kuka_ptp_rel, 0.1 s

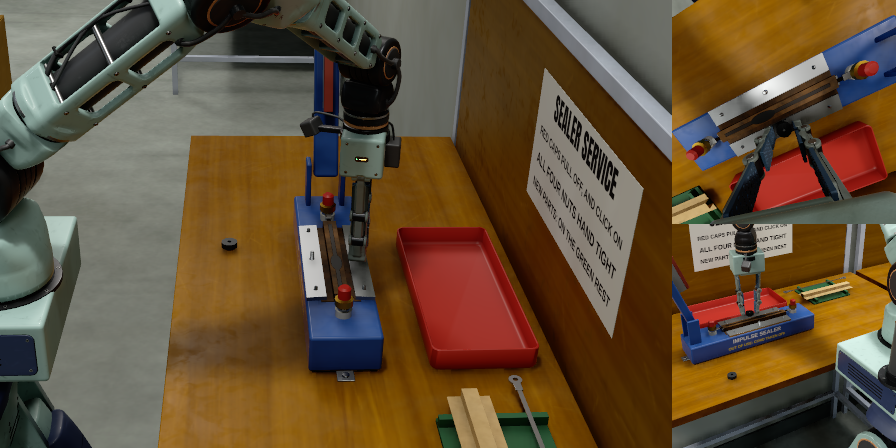R joints 12 45 52 99 -42 57 -114, 497 207 99, 0 0 -100, 19 98 0, 33. Torso joints 384. Base. Camera 324 -1057 806, 9 88 -47, 100 -9 4

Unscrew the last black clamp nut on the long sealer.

PTP_REL {A1 -1.43, A2 -1.20, A3 -2.36, A4 -0.03, A5 2.29, A6 -0.80, A7 10.97}
GRIP(39.1)
